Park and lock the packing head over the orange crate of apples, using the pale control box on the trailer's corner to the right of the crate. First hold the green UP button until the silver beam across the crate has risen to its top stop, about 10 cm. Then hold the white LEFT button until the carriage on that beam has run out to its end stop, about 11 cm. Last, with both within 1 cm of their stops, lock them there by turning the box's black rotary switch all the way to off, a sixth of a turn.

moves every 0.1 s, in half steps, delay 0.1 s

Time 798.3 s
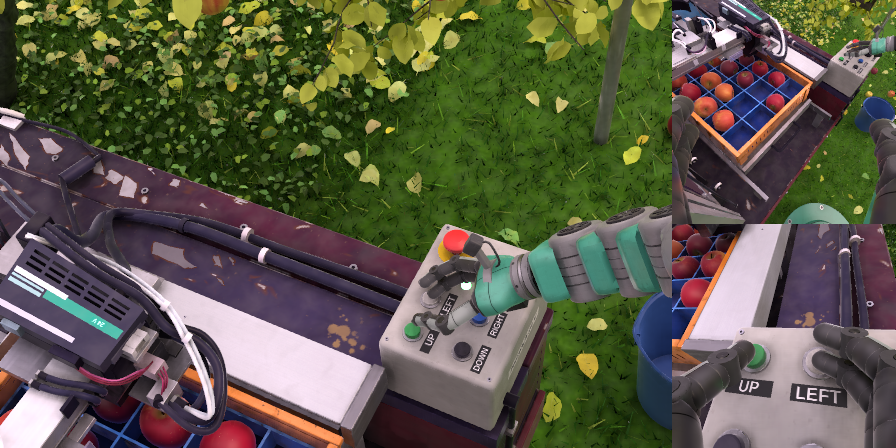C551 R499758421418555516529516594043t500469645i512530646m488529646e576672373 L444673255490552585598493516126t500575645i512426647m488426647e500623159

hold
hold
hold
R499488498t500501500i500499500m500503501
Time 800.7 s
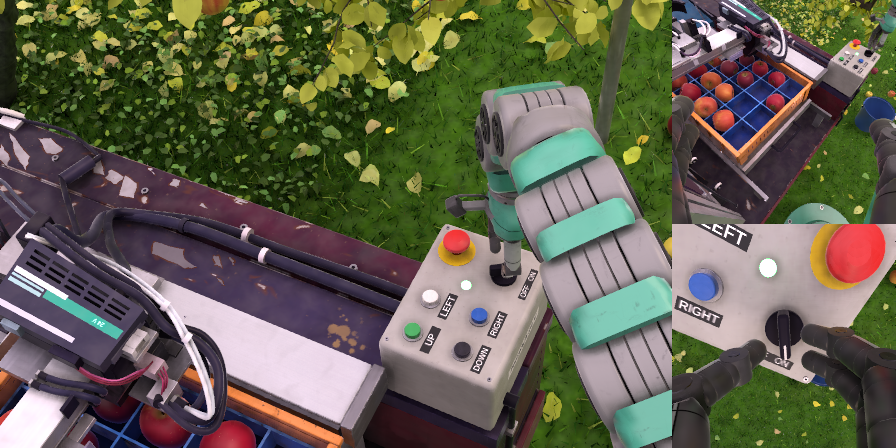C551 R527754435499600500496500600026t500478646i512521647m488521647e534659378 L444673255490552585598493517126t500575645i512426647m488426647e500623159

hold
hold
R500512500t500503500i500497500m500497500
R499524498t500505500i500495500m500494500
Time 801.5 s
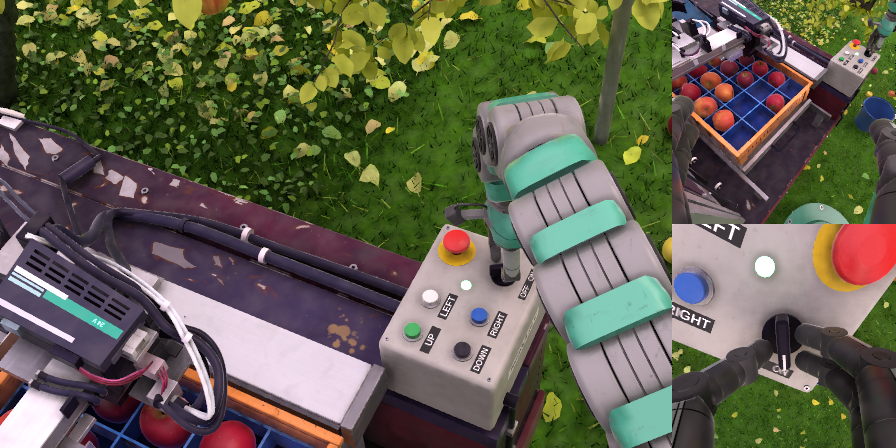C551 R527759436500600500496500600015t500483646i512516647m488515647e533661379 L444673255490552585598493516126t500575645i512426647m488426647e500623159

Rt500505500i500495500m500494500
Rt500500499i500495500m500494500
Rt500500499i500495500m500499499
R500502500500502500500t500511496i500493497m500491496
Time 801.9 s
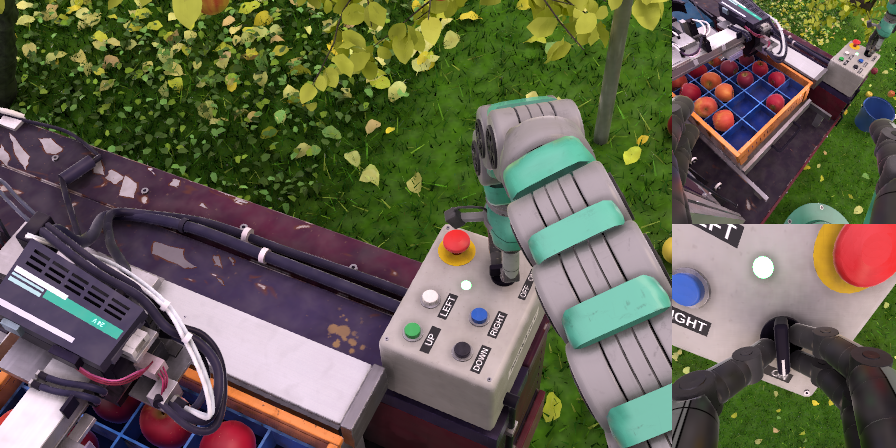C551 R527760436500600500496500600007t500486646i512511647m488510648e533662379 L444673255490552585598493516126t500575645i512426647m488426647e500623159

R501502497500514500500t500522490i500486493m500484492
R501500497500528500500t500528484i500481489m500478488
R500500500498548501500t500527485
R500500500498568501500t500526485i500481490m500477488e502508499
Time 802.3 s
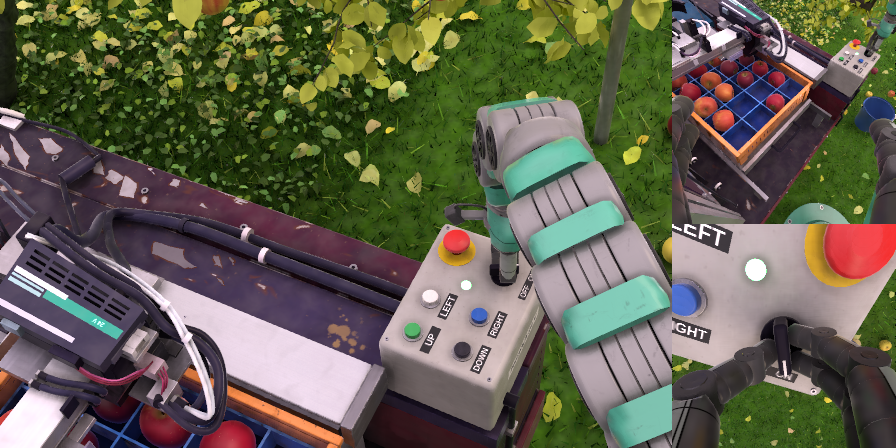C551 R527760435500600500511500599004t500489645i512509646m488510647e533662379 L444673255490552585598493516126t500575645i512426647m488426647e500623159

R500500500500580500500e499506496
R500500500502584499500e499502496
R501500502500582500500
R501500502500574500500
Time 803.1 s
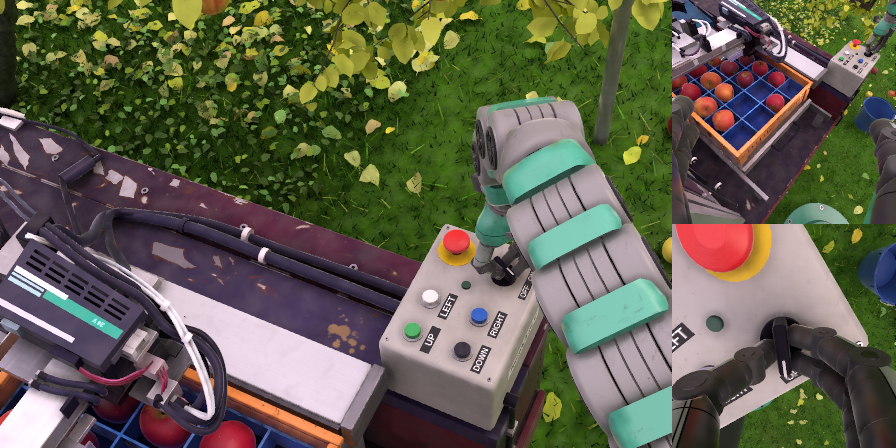C551 R527760435500600499588500547004t500489645i512509646m488510647e533663379 L444673255490552585598493516126t500575645i512426647m488426647e500623159

hold
R501498502t500520490i500486494m500482492
R501496502t500507497i500495498m500494498
R501494502t500499500i500501500m500501500
R501490502t500499500i500501500
R501478502t500499500i500502500m500502500
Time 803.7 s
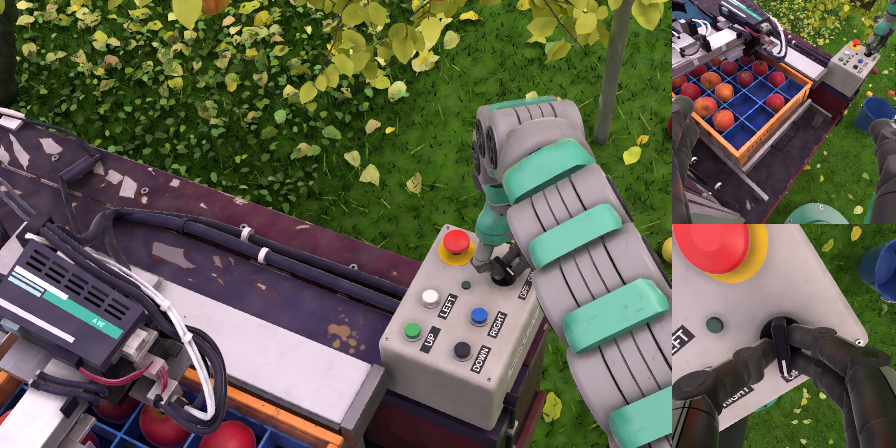C551 R527760435500600499589500546006t500487646i512509646m488511647e533663379 L444673255490552585598493516126t500575645i512426647m488426647e500623159

R501466502501500504500t500499499i500502499m500502499
R503452501504500516500t500495499i500506499m500506499
R504444501506500530500t500489500i500512501m500511500
R508442497507500538500t500485500i500517501m500515500
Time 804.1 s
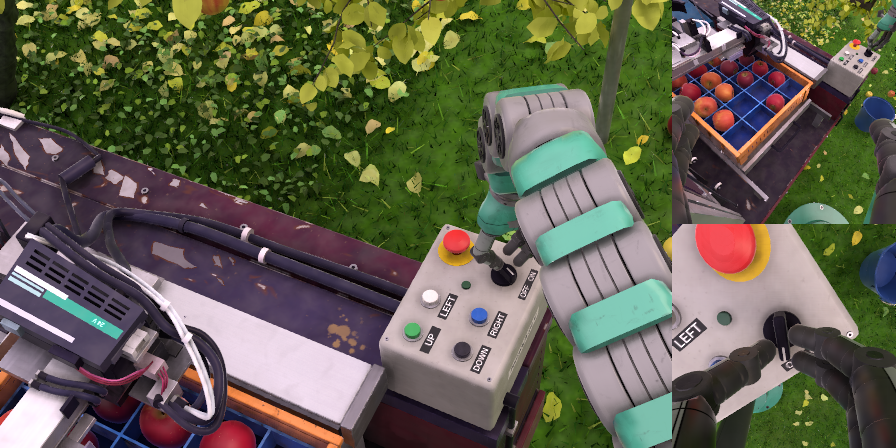C551 R527753436495600501589504546012t500484645i512512646m488514646e535658377 L444673255490552585598493516126t500575645i512426647m488426647e500623159

R511442496505500538500t500483500i500519501m500517500
R512440498505500538500t500482500i500519500m500518500
R514442497505500538500t500482500i500519500m500519500
R516444496505500538500t500481500i500519500m500519500
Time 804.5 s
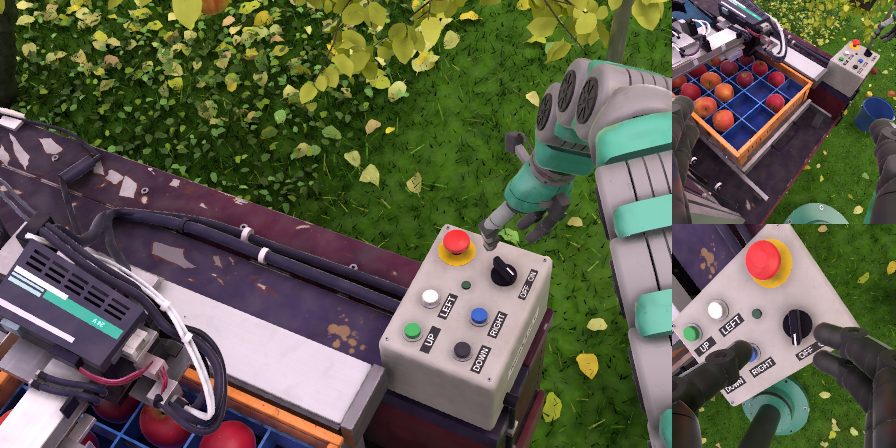C551 R529740435468595506585526547050t500465645i512533647m488533647e552649373 L444673255490552585598493516126t500575645i512426647m488426647e500623158

R518446498507500538500t500482500i500519500m500519500
R518444498508500540500t500480500i500519500m500519500
R520444497506500540500t500484500i500518499m500518499
R523448498507500538500t500483500i500516500m500516500
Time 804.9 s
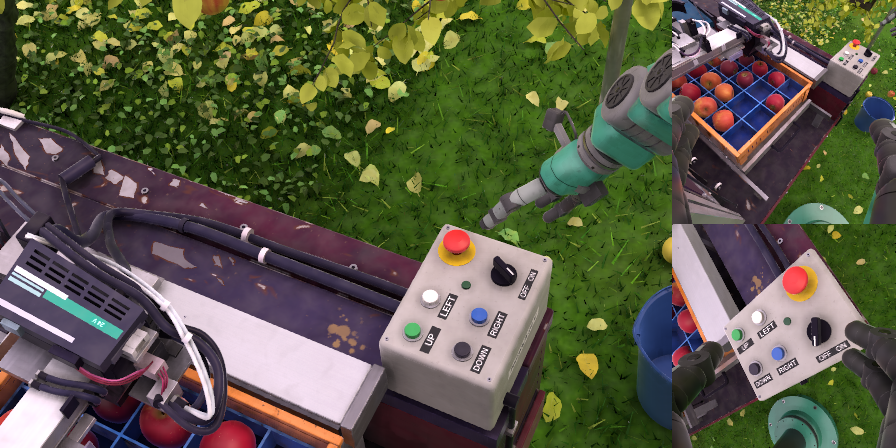C551 R531728435443581511574546548097t500442646i512556647m488556647e570645369 L444673255490552585598493516126t500575645i512426647m488426647e500623158

R520454497505500532500t500490500i500511500m500511500
R512472498503498520500i500507500m500507500
R504490499t500498500
hold
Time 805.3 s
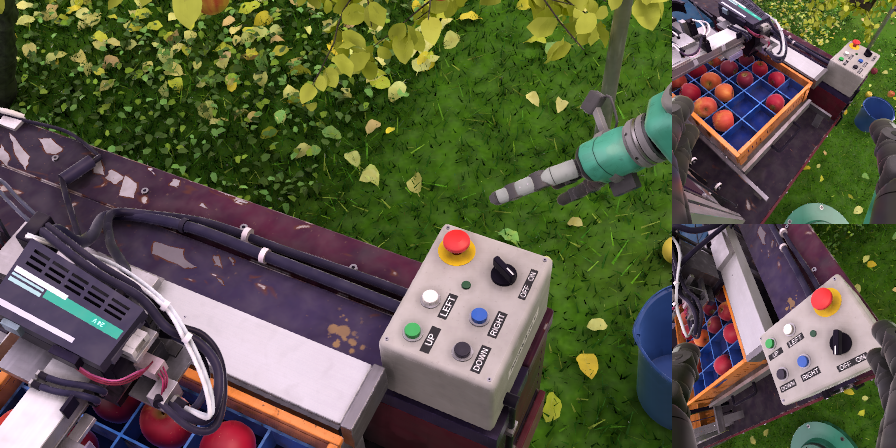C551 R535718434426566514563559551126t500426646i512573647m488573647e584647366 L444673255490552585598493516126t500575645i512426647m488426647e500623158

hold
hold
hold
hold
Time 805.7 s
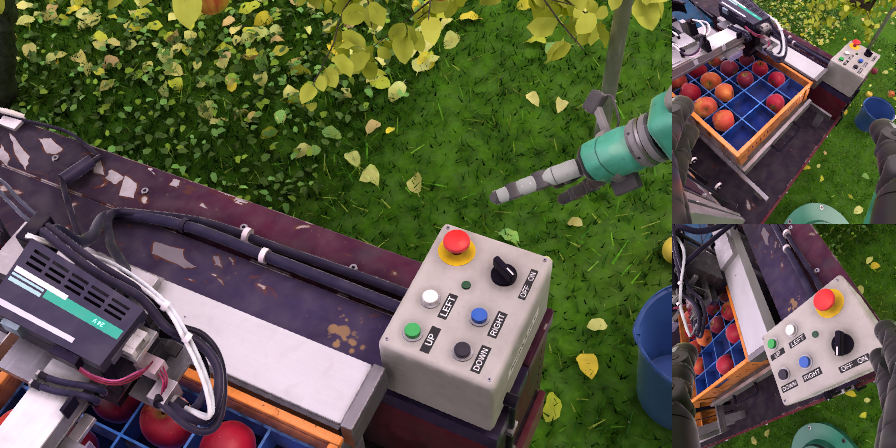C551 R535718434426566513562560551126t500424646i512574647m488575647e585647366 L444673255490552585598493516126t500575645i512426647m488426647e500623158

hold
hold
hold
hold
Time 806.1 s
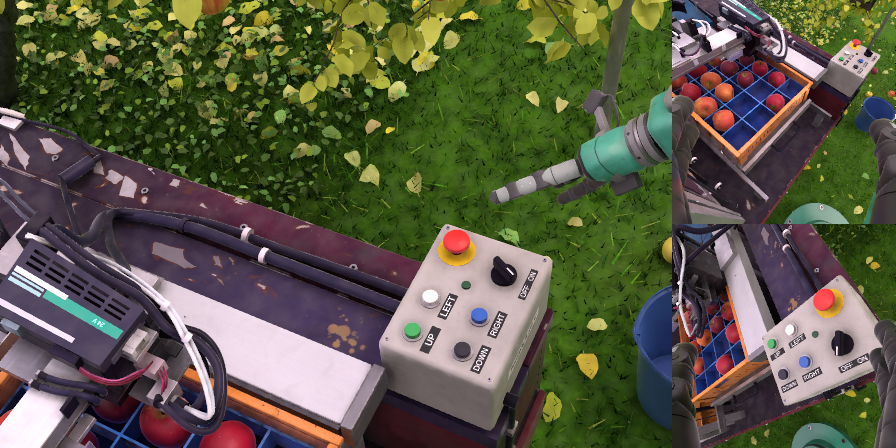C551 R535718434426566513562560551126t500424646i512574647m488574647e585647366 L444673255490552585598493516126t500575645i512426647m488426647e500623159

done
